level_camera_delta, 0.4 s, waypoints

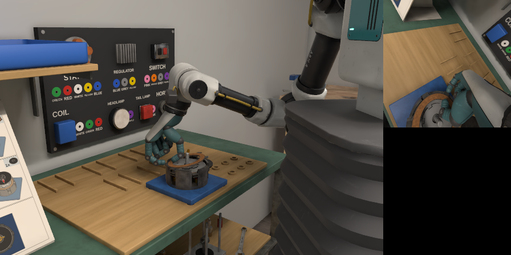R -54 337 834, 31 94 -13, -93 33 17, 8, tips 18 29 108, 19 61 108, 7 44 66, -10 40 59, -20 35 59. Base. Camera 405, 0 27 96, 100 -1 0

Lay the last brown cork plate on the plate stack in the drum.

R500501500500500500496t500501499i500498499m500500500r500500500l500500501 B500500500
